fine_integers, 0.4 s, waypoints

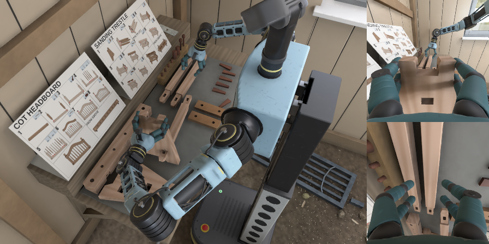R 455 -378 96, 21 21 -96, -98 1 -21, 51, tips 18 -34 131, 19 34 131, -19 34 131, -19 -35 131. L 410 95 253, 14 -99 -2, -99 -14 -1, 94, tips 18 53 132, 19 -56 133, -19 -61 132, -19 58 132. Base. Camera -4 701 1201, 26 -55 -80, -91 -42 0
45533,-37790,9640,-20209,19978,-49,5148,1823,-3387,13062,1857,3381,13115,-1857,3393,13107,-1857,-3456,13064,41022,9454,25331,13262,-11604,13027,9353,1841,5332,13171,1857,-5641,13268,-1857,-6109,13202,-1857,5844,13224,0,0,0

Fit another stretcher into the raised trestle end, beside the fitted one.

45610,-37672,4851,-20191,20015,-34,5197,1819,-3405,13063,1857,3412,13118,-1857,3393,13113,-1857,-3424,13061,41037,9437,24579,13260,-11314,13254,7865,1855,1805,13056,1857,-31,12666,-1857,-296,13002,-1857,122,12766,-14,1,1
